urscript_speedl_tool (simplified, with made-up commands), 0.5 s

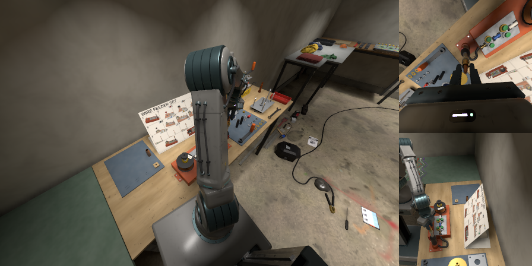R 172 504 585, 0 100 0, -98 0 -20, 18. Base. Camera 765, 0 73 68, 100 0 0

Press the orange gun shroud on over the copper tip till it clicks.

speedl(in_tool([-0.020, 0.088, -0.061, 0.00, 0.00, -0.24]), a=5)
rq_move(213)
set_base([0.000, 0.000, -0.002])
